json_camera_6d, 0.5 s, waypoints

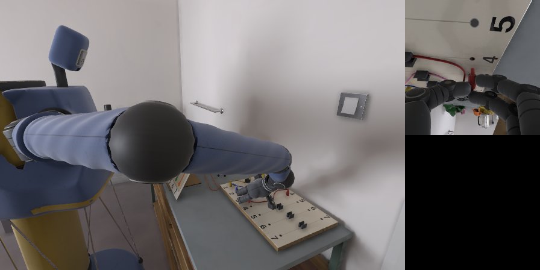R 197 272 851, -26 50 83, -93 12 -36, 0, tips 0 -14 159, 15 13 160, -15 4 159. Base. Camera 566, -1 -96 -29
{"arm": {"position": [0.197, 0.272, 0.851], "rotation": [0.277, 0.858, -0.432, -0.926, 0.119, -0.357], "gripper": 0.000, "thumb": [0.000, -0.014, 0.159], "index": [0.015, 0.013, 0.160], "middle": [-0.015, 0.004, 0.159]}, "base": [0.000, 0.000, 0.000]}

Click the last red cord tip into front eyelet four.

{"arm": {"position": [0.200, 0.282, 0.849], "rotation": [0.254, 0.902, -0.350, -0.926, 0.122, -0.358], "gripper": 0.000, "thumb": [0.000, -0.011, 0.157], "index": [0.015, 0.010, 0.159], "middle": [-0.015, 0.004, 0.159]}, "base": [0.000, 0.000, 0.000]}
